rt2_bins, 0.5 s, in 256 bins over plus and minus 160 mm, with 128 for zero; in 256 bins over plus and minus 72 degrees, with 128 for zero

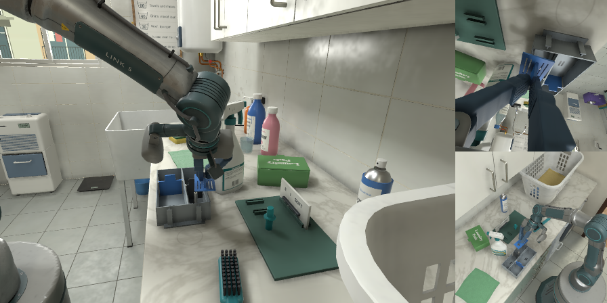R 435 261 120, -14 58 -80, -97 -24 0, 4. Base. Camera 561 -306 395, -11 93 -35, 99 13 2

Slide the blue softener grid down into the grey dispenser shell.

0 115 134 105 127 128 138 255 128 128 128
